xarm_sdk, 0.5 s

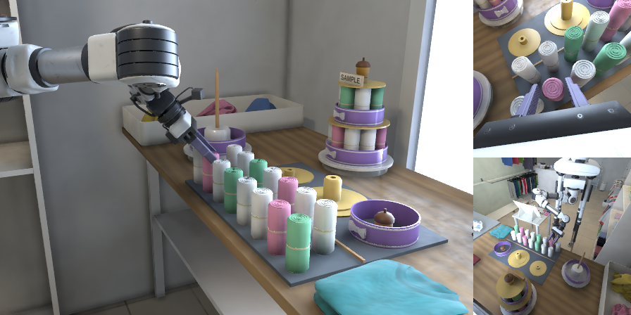R 688 -101 106, 54 -39 -75, -58 -82 1, 51. Base. Camera 33 -964 449, 62 72 -31, 76 -65 0
arm.set_servo_cartesian([687.7, -100.7, 106.4, 179.0, -41.8, -34.7])
arm.set_gripper_position(397)
base.move(0.0, 0.0, 0.0)

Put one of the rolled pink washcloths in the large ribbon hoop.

arm.set_servo_cartesian([687.8, -100.9, 105.6, 179.0, -41.8, -34.7])
arm.set_gripper_position(241)
